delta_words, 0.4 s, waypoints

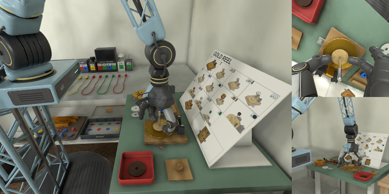R 39 381 474, 1 100 0, -52 1 86, 44, tips 0 -36 159, 30 95 176, 0 31 160, -30 95 176. Camera 420, -2 47 88, 100 4 0

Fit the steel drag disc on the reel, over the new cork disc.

R left 1 up 58 away 1 tipaway 0 open 3t500500498i500524485m500503500r500522487
